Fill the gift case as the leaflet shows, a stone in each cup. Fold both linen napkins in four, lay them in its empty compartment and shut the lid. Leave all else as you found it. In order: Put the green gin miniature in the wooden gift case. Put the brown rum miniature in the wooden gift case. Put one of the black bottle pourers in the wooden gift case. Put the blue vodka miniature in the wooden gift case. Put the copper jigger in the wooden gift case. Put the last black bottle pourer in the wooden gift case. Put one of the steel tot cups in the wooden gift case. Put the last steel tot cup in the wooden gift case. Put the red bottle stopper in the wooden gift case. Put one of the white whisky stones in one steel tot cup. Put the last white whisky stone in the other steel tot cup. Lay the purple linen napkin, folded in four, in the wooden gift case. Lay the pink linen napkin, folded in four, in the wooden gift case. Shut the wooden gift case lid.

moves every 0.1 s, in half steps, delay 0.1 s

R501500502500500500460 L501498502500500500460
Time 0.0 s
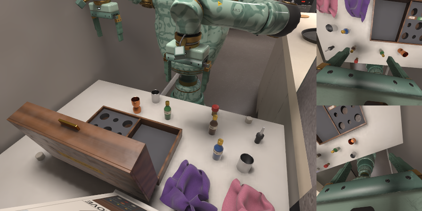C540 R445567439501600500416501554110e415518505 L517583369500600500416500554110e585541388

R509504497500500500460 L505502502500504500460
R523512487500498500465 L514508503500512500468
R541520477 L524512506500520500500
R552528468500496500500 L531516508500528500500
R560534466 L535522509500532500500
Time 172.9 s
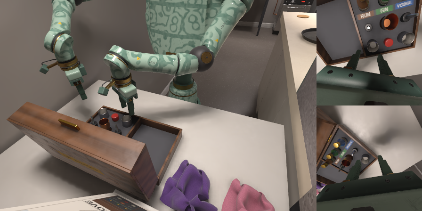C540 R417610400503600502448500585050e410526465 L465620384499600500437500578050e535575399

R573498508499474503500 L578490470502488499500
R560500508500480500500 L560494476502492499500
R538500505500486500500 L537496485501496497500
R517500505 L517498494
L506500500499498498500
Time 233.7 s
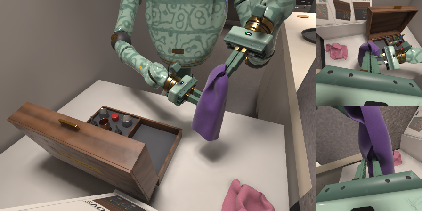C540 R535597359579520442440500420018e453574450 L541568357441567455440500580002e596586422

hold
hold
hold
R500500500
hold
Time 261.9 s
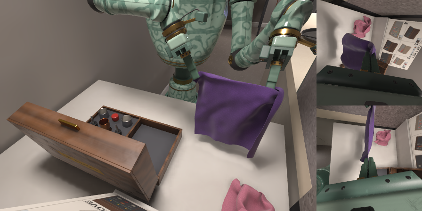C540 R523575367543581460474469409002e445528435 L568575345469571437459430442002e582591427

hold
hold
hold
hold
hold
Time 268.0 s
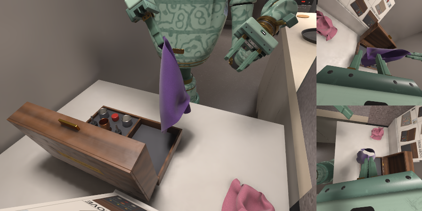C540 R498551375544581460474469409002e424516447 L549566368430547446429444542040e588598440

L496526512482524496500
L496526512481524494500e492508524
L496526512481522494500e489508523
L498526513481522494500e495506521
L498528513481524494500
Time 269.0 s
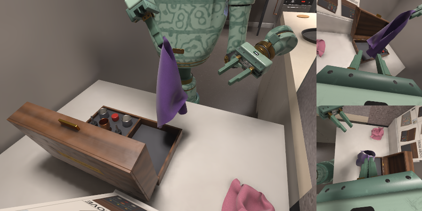C540 R498551375544581460474469409002e424516447 L548581375414538465454473585040e587602452

L498528513481524494500e501502504
L498528513481522494500e503500503
L499528515481522494500e508500504
L498526513483522493500e506500500
L498522511485520495500
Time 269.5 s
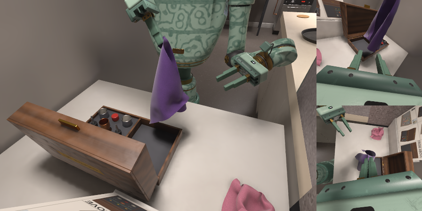C540 R498551375544581460474469409002e424516447 L547589378410537478473491596040e588602454

L499518509488514496500
L500514506490510497500
L499506504495506498500
hold
L501500502500502500500
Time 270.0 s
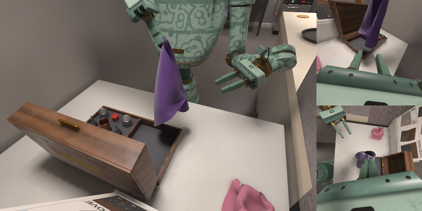C540 R498551375544581460474469409002e424516447 L547593380409538485484500599040e589602454

hold
hold
hold
hold
hold
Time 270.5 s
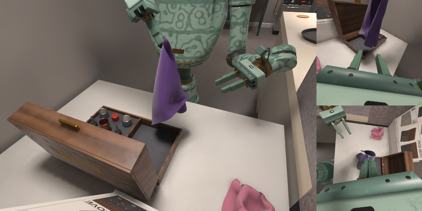C540 R498551375544581460474469409002e424516447 L547593380408538485484500599040e589602453

hold
hold
hold
hold
hold
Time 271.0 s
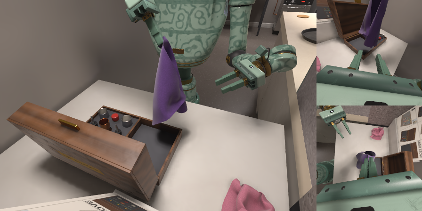C540 R498551375544581460474469409002e424516447 L547593380409538485484500599040e589602453

hold
hold
hold
hold
hold
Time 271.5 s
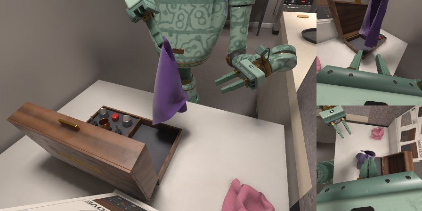C540 R498551375544581460474469409002e424516447 L547593380409538485484500599040e589602453

hold
hold
hold
hold
hold
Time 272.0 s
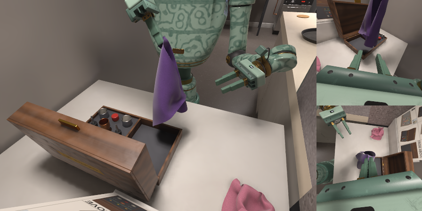C540 R498551375544581460474469409002e424516447 L547593380409538485484500599040e589602453

hold
hold
hold
hold
hold
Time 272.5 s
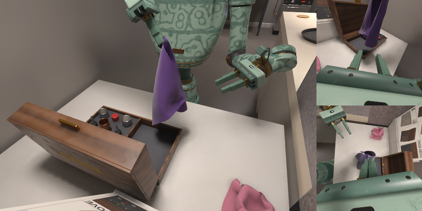C540 R498551375544581460474469409002e424516447 L547593380409538485484500599040e589602453

hold
hold
hold
hold
hold
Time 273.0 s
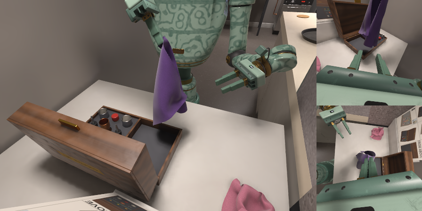C540 R498551375544581460474469409002e424516447 L547593380409538485484500599040e589602453

hold
hold
Le523500504
L500498500e558496507
Le577490508
Le583484506
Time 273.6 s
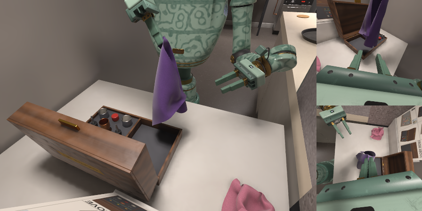C540 R498551375544581460474469409002e424516447 L547593380409538485484500599040e595602454

Le584478504
Le583472500
L501498502501500502492e580468497
L496496499501496502500e553476500
L487488498499490503500e513494508
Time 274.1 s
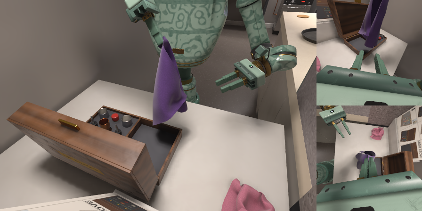C540 R498551375544581460474469409002e424516447 L547593380409538485484500599032e617595454

L475478496497482503500e484512514
L466472495498476505500
L462470495498474505500
L462468495498474505500
L464468494498474505500
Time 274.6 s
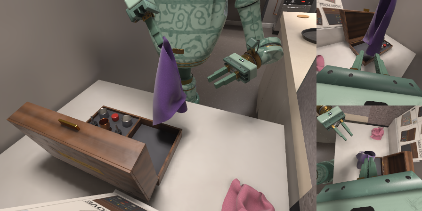C540 R498551375544581460474469409002e424516447 L539587378412534467465501594032e614597457

L464468494498474505500
L464468494496474506500e428520519
L464468494496474506500
L464468494498472505500
L464470496498472505500
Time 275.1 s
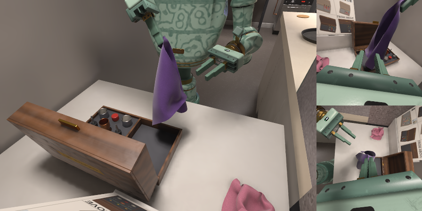C540 R498551375544581460474469409002e424516447 L529578377421528445443501582032e597602461

L468470494498474505500e430506517
L473474495498478505500
L480480497499484503500
L485486499499488503500e469498507
L489490500e488498502
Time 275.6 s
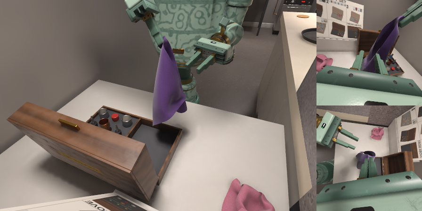C540 R498551375544581460474469409002e424516447 L521571375433524430428500569032e579604466

L496496501500498500500e496498501
hold
hold
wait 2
L502508499500498500500e510502505
L504518501498494501500e519504512
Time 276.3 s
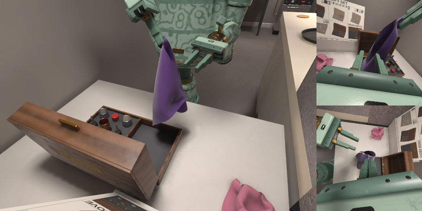C540 R498551375544581460474469409002e424516447 L520571375434524429427500568032e577603466

L504526501498492501500e526504518
L503532503498492501500
L505536502499492503500
L505536502499492503500
L504536501498490501500
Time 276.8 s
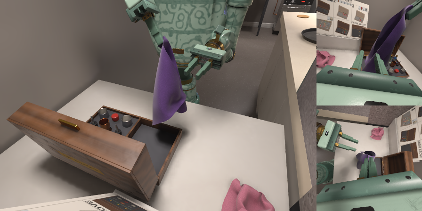C540 R498550375544581460474469409002e424516447 L521578375439523424422500563032e582604472

L504536501498490501500e508498527
L505534502498492501500e519500519
L507536502500492500500e511498519
L504536499500492500500
L499534498498494501500
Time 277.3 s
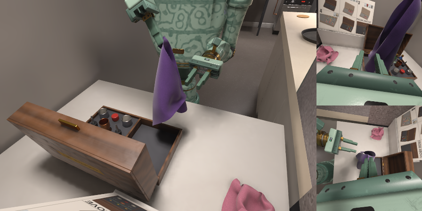C540 R498551375544581460474469409002e424516447 L523588376445521419417500556032e584603479

L495530493
L493522486
L487512477
L485504471e490504467
L487502471e494502466
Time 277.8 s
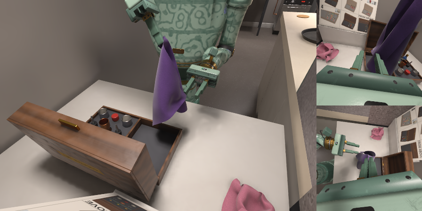C540 R498551375544581460474469409002e424516447 L521595372447520418416500554032e582603479

L493500475e496502472
L496498482e495500481
L498500488e495500487
L498500494e497500492
Le499500498
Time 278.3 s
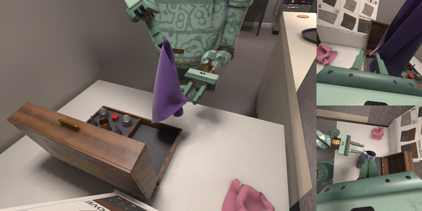C540 R498550375544581460474469409002e424516447 L519596366447520418416500554032e581604472

hold
hold
hold
L500498500
hold
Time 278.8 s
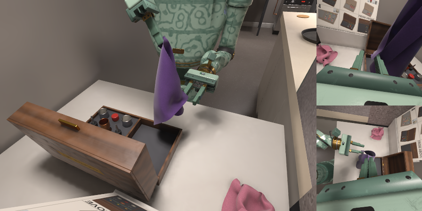C540 R498551375544581460474469409002e424516447 L519596366447520418416500554032e581604472

hold
hold
hold
hold
hold
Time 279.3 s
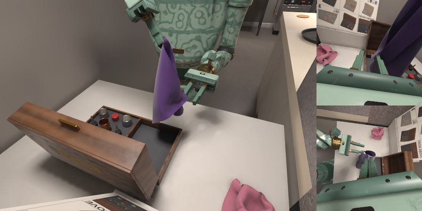C540 R498551375544581460474469409002e424516447 L519596366447520418416500554032e581604472

hold
hold
hold
hold
hold
